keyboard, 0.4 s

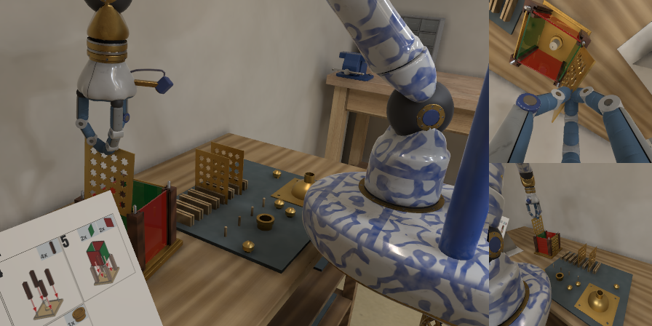R -217 276 696, -8 100 6, -38 3 -92, 0, tips 0 -8 146, 5 4 146, -5 4 146. Base. Camera 542, 2 39 92, 100 -6 0

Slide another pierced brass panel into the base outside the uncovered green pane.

> a4 f7 w1 k1 l1 z27
